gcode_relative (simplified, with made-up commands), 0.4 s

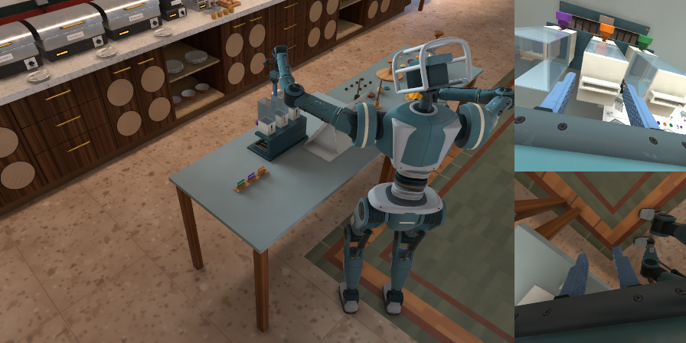R 440 -193 153, 0 0 -100, -97 -25 0, 36. L 501 549 336, 0 0 -100, 75 -66 0, 67. Base. Camera -1303 545 1362, 75 6 -66, 5 -100 -2

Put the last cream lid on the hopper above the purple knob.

T1 G91 G1 X40.8 Y89.0 Z-26.6 A-0.3 B0.2 C18.3 S35.5
T2 G91 G1 X-18.3 Y-41.5 Z31.4 A0.0 B0.0 C-0.5 S67.2
